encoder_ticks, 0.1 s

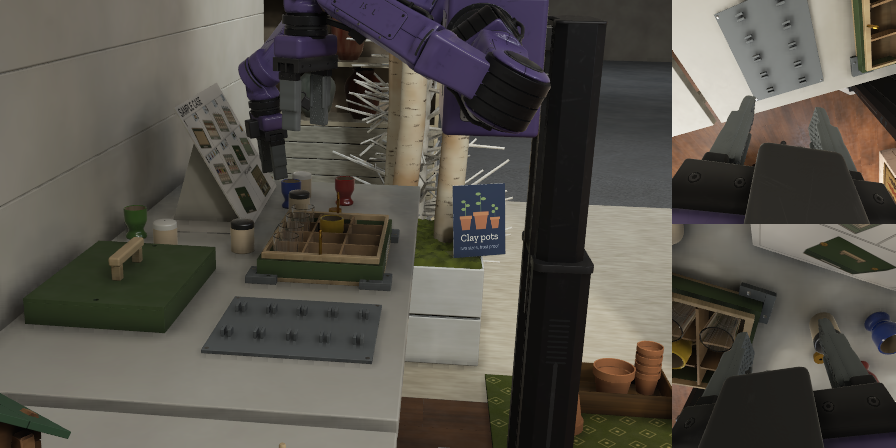R joints 116 16 43 95 -38 -68 46, 471 -93 124, -12 -4 -99, 47 -88 -2, 68. L joints 142 103 62 126 -19 -153 62, 339 419 320, 0 0 -100, -50 -87 0, 57. Torso joints 833. Base. Camera 174 1701 533, 9 -96 -28, -100 -10 2
3366,2226,2535,3134,1611,1279,2577,68,3665,3215,2757,3487,1829,303,2759,57,833,0,0,2048

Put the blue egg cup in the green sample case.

3383,2346,2512,3205,1472,1347,2456,68,3664,3215,2758,3488,1829,303,2760,57,833,0,0,2048
